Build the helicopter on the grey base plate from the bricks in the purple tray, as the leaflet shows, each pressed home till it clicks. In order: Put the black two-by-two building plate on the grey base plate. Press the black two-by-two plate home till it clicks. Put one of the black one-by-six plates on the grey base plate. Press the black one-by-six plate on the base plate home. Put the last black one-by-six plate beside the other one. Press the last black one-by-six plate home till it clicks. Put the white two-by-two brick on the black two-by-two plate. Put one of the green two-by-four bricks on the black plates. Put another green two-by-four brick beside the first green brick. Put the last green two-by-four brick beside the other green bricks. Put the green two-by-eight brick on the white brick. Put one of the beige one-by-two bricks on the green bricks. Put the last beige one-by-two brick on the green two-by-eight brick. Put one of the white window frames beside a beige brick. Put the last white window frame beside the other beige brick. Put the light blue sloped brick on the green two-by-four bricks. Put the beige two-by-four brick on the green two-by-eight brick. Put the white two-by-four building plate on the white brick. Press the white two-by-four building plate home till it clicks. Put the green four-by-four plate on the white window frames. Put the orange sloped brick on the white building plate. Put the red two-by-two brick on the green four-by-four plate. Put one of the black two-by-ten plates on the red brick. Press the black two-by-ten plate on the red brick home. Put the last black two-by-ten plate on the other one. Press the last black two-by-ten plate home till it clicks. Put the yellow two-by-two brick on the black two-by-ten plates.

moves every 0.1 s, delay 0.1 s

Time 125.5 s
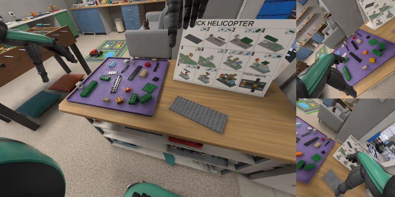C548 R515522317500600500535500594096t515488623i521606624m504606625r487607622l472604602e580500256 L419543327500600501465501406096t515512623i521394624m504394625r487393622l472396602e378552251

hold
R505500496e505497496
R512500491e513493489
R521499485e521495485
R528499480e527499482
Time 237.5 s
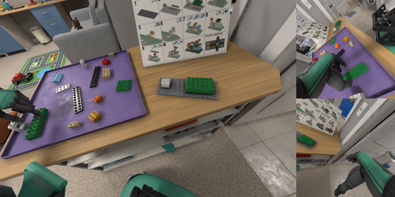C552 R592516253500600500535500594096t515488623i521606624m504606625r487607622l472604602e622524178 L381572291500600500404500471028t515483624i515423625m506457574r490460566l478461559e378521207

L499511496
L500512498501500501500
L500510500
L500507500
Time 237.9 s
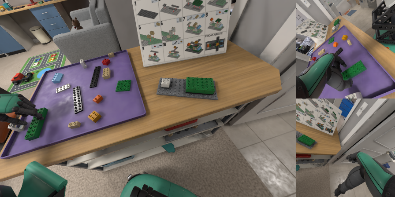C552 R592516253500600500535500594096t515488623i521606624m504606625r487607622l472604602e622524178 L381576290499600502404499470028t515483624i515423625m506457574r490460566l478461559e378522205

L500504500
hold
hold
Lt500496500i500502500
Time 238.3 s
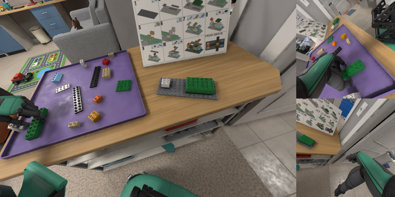C552 R592516253500600500535500594096t515488623i521606624m504606625r487607622l472604602e622524178 L381579290498600502404499471028t515483624i515423625m506457574r490460566l478461559e378522205

Lt500494500i500504500
hold
Lt500496500i500504500
Lt500496500i500503500
Li500503500
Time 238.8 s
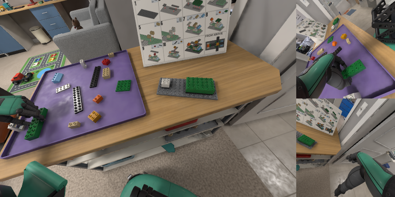C552 R592516253500600500535500594096t515488623i521606624m504606625r487607622l472604602e622524178 L381578290498600502404499471020t515477624i516427625m506457574r490460566l478461559e378522205

Lt499496500i499503500
Lt499496500i499503500
Lt500501500i500501500
Lt502488497i502512498m500500499r500500499l501499499
Lt503474491i504526492m500500497r500500497l501499498
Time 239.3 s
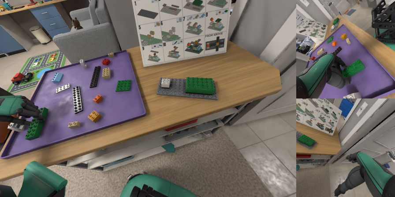C552 R592516253500600500535500594096t515488623i521606624m504606625r487607622l472604602e622524178 L381578290498600502404499471016t515474625i515429625m506457574r490460566l478461559e378522205

Lt504464484i505535485l501499497
Lt504465485m500500497r500500497
Lt504465485i505535485m500500497r500500497l500500498
Lm500500497r500500497l500500498
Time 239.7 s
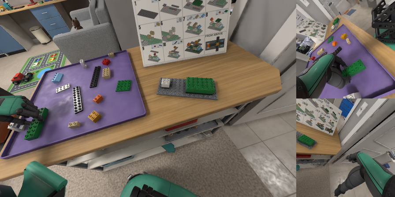C552 R592516253500600500535500594096t515488623i521606624m504606625r487607622l472604602e622524178 L381578290498600502404499471012t515471624i517431625m506457571r490460563l479460556e378522205

Lm500500497r500500497l500500498
hold
L500498500m500500497r500499497l500499498
L500490500
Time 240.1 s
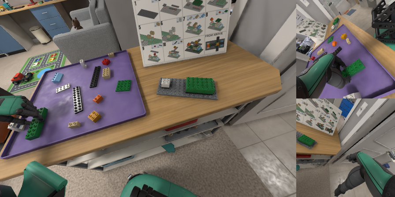C552 R592516253500600500535500594096t515488623i521606624m504606625r487607622l472604602e622524178 L381578289498600502404499471012t515471624i515432625m506457567r490460560l479460554e378522205

L501480500500501500500
L505471499500502500500m500499498r499499498l500499498
L511465499500505500500
L524467498500510500500
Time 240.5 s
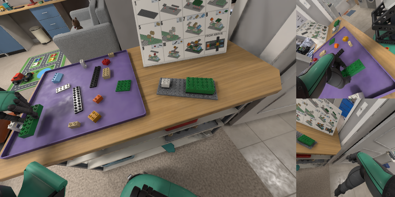C552 R592516253500600500535500594096t515488623i521606624m504606625r487607622l472604602e622524178 L382571289498600502404499472012t515471624i515432625m506457565r490459557l478459552e378521205

L536474497499515500500m500499499r500498499
L543485497499518500500
L546495497499519499500
L546499496499519499500
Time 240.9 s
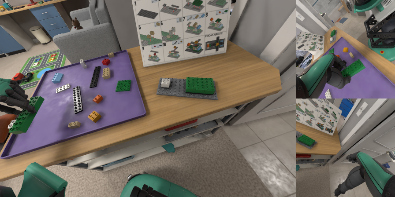C552 R592516253500600500535500594096t515488623i521606624m504606625r487607622l472604602e621524178 L396560288498600502400498492013t515471624i515432625m506455563r490457556l478458551e378519207

L546500496500519499500
L546500497500519499500
L546500497500519499500
L546500498499519499500
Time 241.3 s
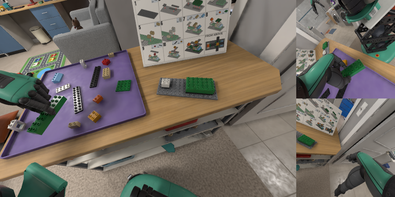C552 R592516253500600500535500594096t515488623i521606624m504606625r487607622l472604602e622524178 L418560287499600502403499524013t515471624i515432625m506455563r490457556l478458551e375520218

L546500499499519499500
L546500502500519499500
L546500503500518500500
L545500505500518500500
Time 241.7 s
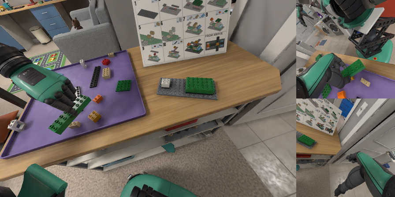C552 R592516253500600500535500594096t515488623i521606624m504606625r487607622l472604602e622524178 L436560287500600501412499547013t515471624i515432625m506455563r490457556l478458551e373521231

L545500507500519499500
L545500510500519499500
L544500512500519499500
L544501513500519500500e532512562
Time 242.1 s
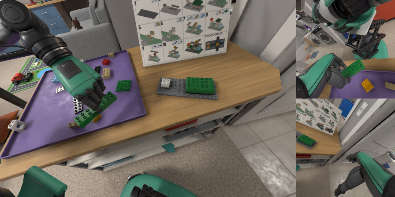C552 R592516253500600500535500594096t515488623i521606624m504606625r487607622l472604602e622524178 L456560290500600501428499570013t515471624i515432625m506455563r490457556l478458551e378525258

L544501515500519500500
L543500517500519500500
L542501518500519499500
L541501520501518499500
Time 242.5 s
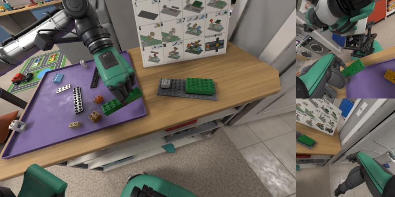C552 R593516253500600500535500594096t515488623i521606624m504606625r487607622l472604602e621524178 L475561297500600500451500587013t515471624i515432625m506455563r490457556l478458551e394531284

L540501522501518500500e551502534
L540501523501519500500e555499530
L540501524501519500500e557498524
L540501523500519500500e557492518
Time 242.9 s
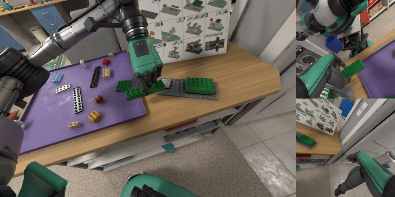C552 R592516253500600500535500594096t515488623i521606624m504606625r487607622l472604602e622524178 L492561306500600500477500597013t515471624i515432625m506455563r490457556l478458551e417532299

L540501523500519500500e557480513
L539502523501519500500e557473507
L538503524501518500500e558473501
L532506520501516499500e552481497
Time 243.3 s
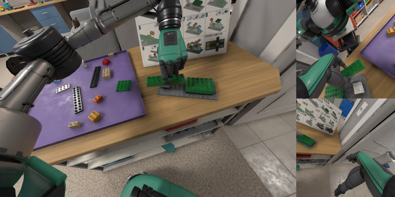C552 R593516253500600500535500594096t515488623i521606624m504606625r487607622l472604602e621524178 L510562316499600499505501600013t515471624i515432625m506455563r490457556l478458551e442526305

L524510516501512499500e542493495
L513512510502507499500
L504512504
L500508501
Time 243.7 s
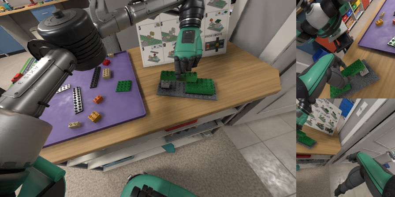C552 R593516253500600500535500594096t515488623i521606624m504606625r487607622l472604602e621524178 L520566322499600499523501597013t515471624i515432625m506455563r490457556l478458551e460522304

L499503500500500500500t503465485i507535485
hold
hold
L500499500
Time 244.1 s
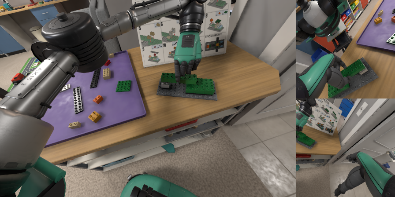C552 R593516253500600500535500594096t515488623i521606624m504606625r487607622l472604602e621524178 L521569323500600500524500597013t514471624i515432625m506455563r490457556l478458551e460523304

hold
L500500501
L499502502501500501500e502497500
L499503502501499501500e502494500
L500503500500499501500e503496500
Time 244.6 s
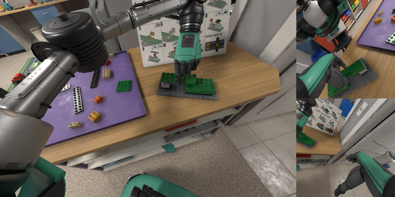C552 R593516253500600500535500594096t515488623i521606624m504606625r487607622l472604602e621524178 L521569323499600500524500597013t514471624i515432625m506455563r490457556l478458551e461522304

L501503499e502498499
L501503498
L500502499
L500502499
